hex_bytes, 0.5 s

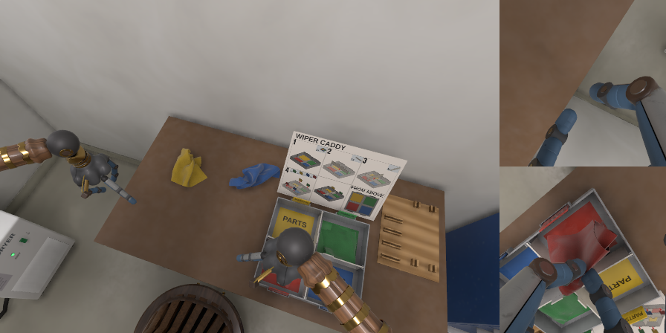R 99 876 125, 0 100 0, 16 0 99, 0, tips 0 -7 178, 129 0 171, 1 9 178, -116 0 177. L -553 943 434, -1 100 0, -54 -1 -84, 30, tips 0 25 179, 146 0 157, 0 -25 179, -144 0 159. Base. Camera 1090, 0 88 48, 100 0 0

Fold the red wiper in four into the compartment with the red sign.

9A08777E88107F94E2FFF800800800800800800800800800800800800800800800800800800D86800800800800800800800800800800800800800800800
